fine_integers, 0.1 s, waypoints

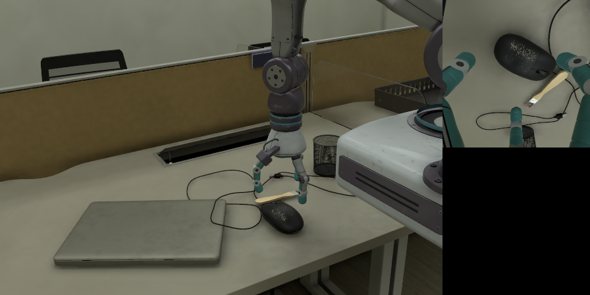R 321 128 93, 0 0 -100, 100 1 0, 91, tips 0 -53 123, 45 26 123, -45 26 123. Camera -323 547 500, 85 -37 -38, -43 -90 -6
32070,12803,9301,22095,22298,48,9132,0,-5290,12344,4511,2604,12321,-4511,2604,12320

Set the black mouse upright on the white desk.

32036,12765,8467,21987,22358,62,9173,0,-5307,12342,4560,2587,12317,-4562,2588,12317
